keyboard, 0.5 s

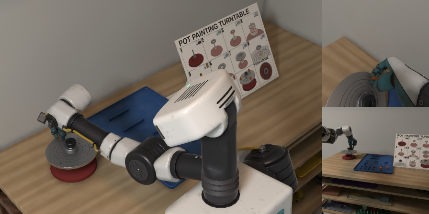R -317 1101 1262, 0 100 0, -64 0 77, 5, tips 14 36 125, 24 54 126, 6 57 125, -10 43 56, -22 42 51. Base. Camera 1930, 0 62 79, 100 0 0

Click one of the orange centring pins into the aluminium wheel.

> d1 r16 w1 z25 thumb 0 -15 1 index 0 16 0 middle 0 15 1 ring 0 -2 4 little 0 -2 4
